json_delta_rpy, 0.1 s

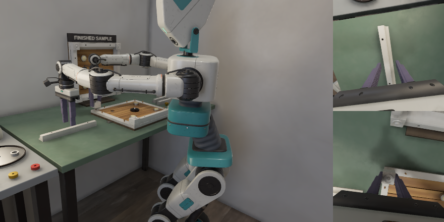R 602 -181 66, 0 1 -100, -49 -87 -1, 41. L 605 107 56, 0 0 -100, 87 -48 0, 53. Base. Camera 0 1104 476, 13 -94 -30, -99 -15 6

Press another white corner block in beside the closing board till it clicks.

{"right": {"position": {"x": -0.2, "y": 0.6, "z": -1.9}, "grip": 0.25}}
